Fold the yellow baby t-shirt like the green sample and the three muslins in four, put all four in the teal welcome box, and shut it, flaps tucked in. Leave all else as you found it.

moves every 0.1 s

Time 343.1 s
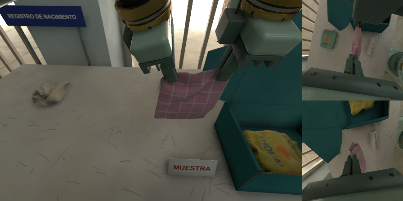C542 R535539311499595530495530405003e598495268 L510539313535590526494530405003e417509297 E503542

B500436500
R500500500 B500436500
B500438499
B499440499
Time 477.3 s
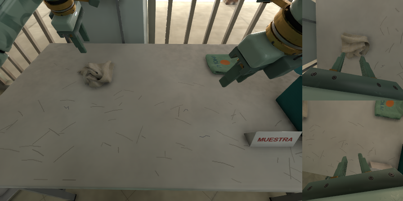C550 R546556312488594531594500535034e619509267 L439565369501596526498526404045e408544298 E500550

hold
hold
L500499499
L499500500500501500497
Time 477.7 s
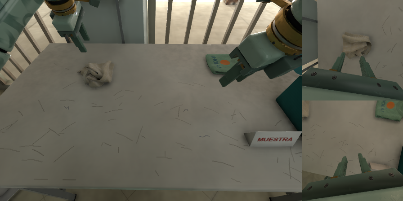C550 R546556312488594532593500536034e619510267 L439565370500596527499527404045e408544298 E500550

L495502503500502502500
L490505506499504505496
R500500499 L485508509498507508500
L482510512497509510497
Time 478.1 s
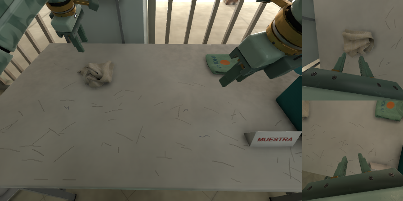C550 R546556312488594532593500536034e619510267 L435567372495597525491525404039e410544299 E500550

L481511512497509511500
L482511511497509512497
L483511510497510512500
L484511510497510511497
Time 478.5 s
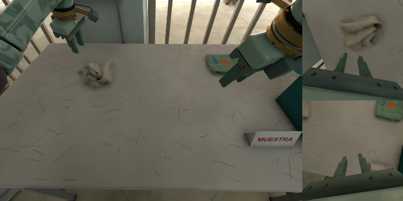C550 R546556312488594532593500536034e619510267 L427573377483596521473516405033e415543300 E500550

L487512509497510511500
L488512508498510511497
L490512506498509511500
L492512505497509511500
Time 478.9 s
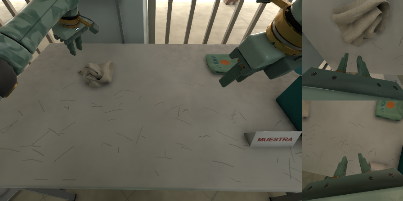C550 R546556312488594532593500536034e619510267 L422579381471593520458506410027e420543302 E500550

L495513504498507508500
L496513503499504504500
L496513502500501502500
L496512501
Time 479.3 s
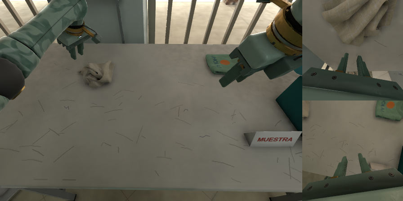C550 R546556312488594532593500536034e619510267 L420585382465591520451500413027e422545302 E500550

L497513501
L498513501
L499513501
L499513500
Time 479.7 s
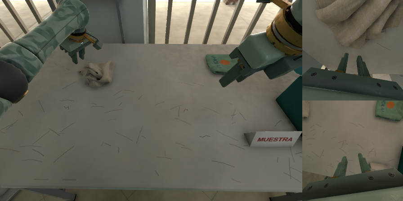C550 R546556312488594532593500536034e619510267 L419591383464591520452500413027e422548302 E500550

L499510500
L499507500
hold
hold
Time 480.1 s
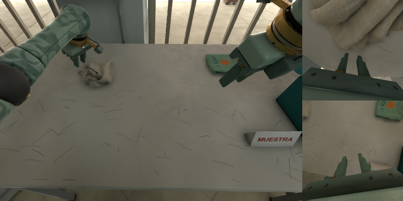C550 R546556312488594532593500536034e619510267 L418594383464591520452500413027e422549301 E500550

hold
L500501499
L500503499501501499500
L500504498501501499497
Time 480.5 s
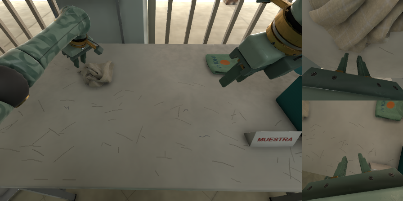C550 R546556312488594532593500536034e619510267 L418595383465591521451501413027e421550301 E500550

L499505498
L500505498
L500505498501501499500
L499505499
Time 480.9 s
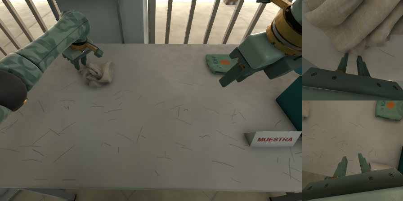C550 R546556312488594532593500536034e619510267 L418598382466591522450503413026e419552300 E500550

L499504499
L500504499501500500500
L500504499
L500503500
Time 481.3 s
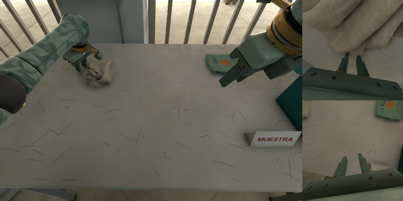C550 R546556312488594532593500536034e619510267 L418600382466591523450503413024e418554300 E500550

L500502500
L500502499
L500503499
L500503500
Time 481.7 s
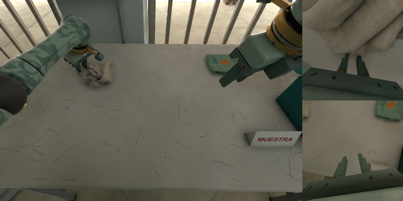C550 R546556312488594532593500536034e619510267 L418601382466591523450503413024e419554300 E500550

L501502500
L500502499
L500502499
L500499500
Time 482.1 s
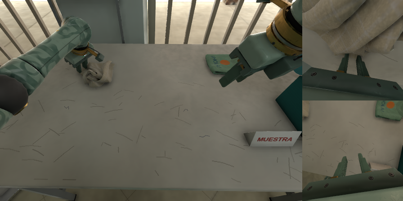C550 R546556312488594532593500536034e619510267 L418602382466591523450503413024e419555300 E500550

hold
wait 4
L499500499
L499501499500500500506
L501500501
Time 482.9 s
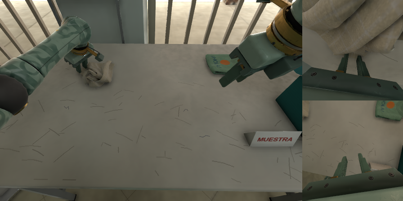C550 R546556312488594532593500536034e619510267 L418602382466591523450503413030e419554300 E500550

L502501502500500500506
L502501503
L502501502500500500505
L502501503
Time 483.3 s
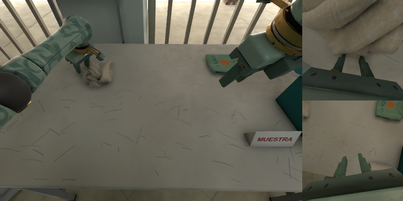C550 R546556312488594532593500536034e619510267 L419602383466591523450503413041e421553300 E500550

L501501502499500500500
L500501501498499501500
hold
hold
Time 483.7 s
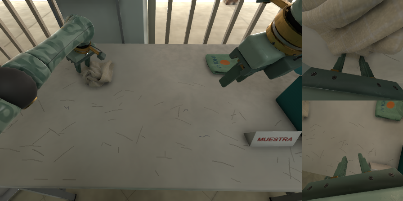C550 R546556312488594532593500536034e619510267 L419602384465591521451501413041e425551302 E500550

L500501500500500500500
hold
hold
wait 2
L500502500
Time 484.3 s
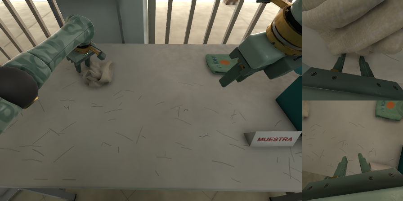C550 R546556312488594532593500536034e619510267 L419602384465591520451500413041e425551302 E500550

L500503500
hold
L500504500
L500504500500500499490
L500504500500499499490
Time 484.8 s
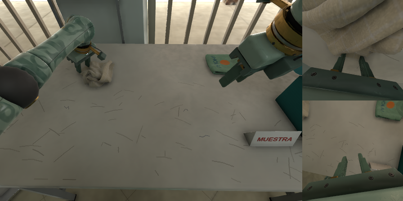C550 R546556312488594532593500536034e619510267 L419602384465591520451500413032e426551302 E500550

hold
hold
L501503500500500500490
L501503500500500500490
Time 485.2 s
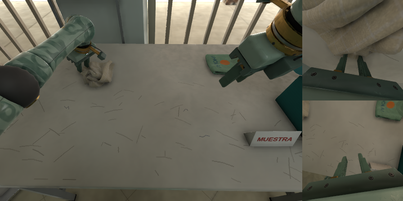C550 R546556312488594532593500536034e619510267 L419602384464591520451500413027e427551302 E500550

hold
L500503500501500499504
L500504500501500499494
L499504500500500499490
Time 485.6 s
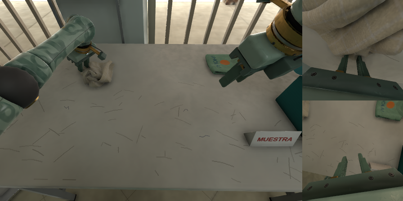C550 R546556312488594532593500536034e619510267 L419602384464591520451500413024e426551302 E500550

L499504500500500500490
L500503500500500500500
L500504500500500499494
hold
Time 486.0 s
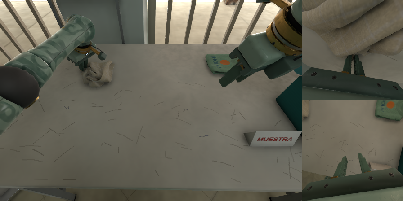C550 R546556312488594532593500536034e619510267 L419602384465591520451500413008e426551302 E500550

hold
L500504500500500500500
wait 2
L500504500500500500495
hold
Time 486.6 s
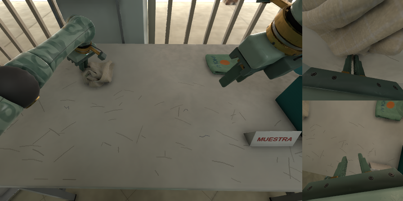C550 R546556312488594532593500536034e619510267 L419602384464591520451500413002e426551302 E500550

hold
L500504500500500499500
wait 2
L500504500500500500490
hold
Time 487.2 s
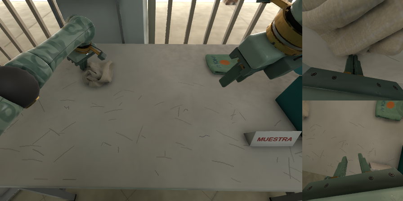C550 R546556312488594532593500536034e619510267 L419602384464591520451500413002e426551302 E500550

hold
L500498499
L500493499
L500486499
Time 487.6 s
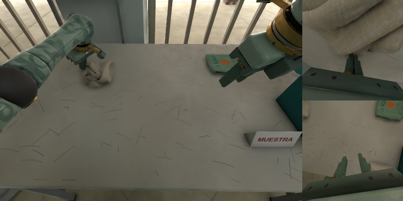C550 R546556312488594532593500536034e619510267 L419600384465591520451500413002e425551301 E500550

L501481497
L501478496
L501476496500499499500
L502472495501497497500
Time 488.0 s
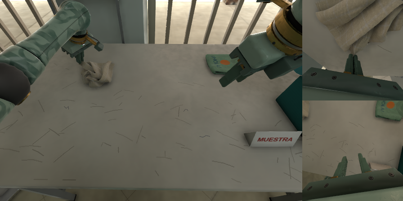C550 R546556312488594532593500536034e619510267 L420590383466592521452502412002e423549301 E500550

R499499499 L504468493502494495500
L504462490502491494500
R498499499 L504457489502490493500
R497498499 L506453487502490492500
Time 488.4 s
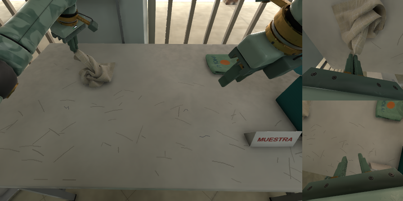C550 R545556312488594532593500536034e619509267 L422573379472594520464509407002e419544301 E500550

R496498500 L507451485502489492500
R496497500 L507453484503489492500e492477500
R496497499 L508455485503489492500e490472497
R495497499502498501500 L509460485503489492500e488469496
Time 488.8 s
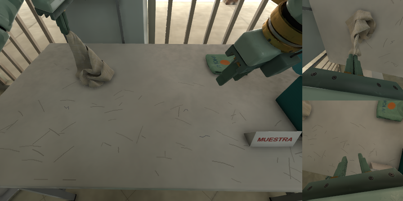C550 R544555312488594532593500536034e617508268 L425555374479595521479517404002e415535301 E500550

R494497500504497502500 L511463485503488491500e487467493
R493497500506496503500 L512466484503487491500e487468491
R491496500506495504500 L513465484503486491500e491468491
R490496501506495504500 L515466484503486491500
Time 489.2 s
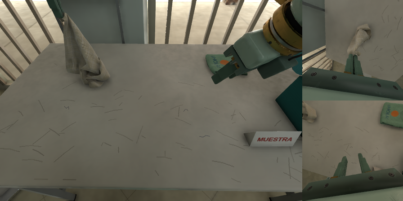C550 R540553313481590539591501542034e618509268 L431538367487596524503524403002e410521297 E500550

R489497502506495503500 L516468484504486491500
R488496502506496503500 L516469484504486491500
R487495502506496503500 L517470484504486491500
R487495502506495504500 L518472484504487491500
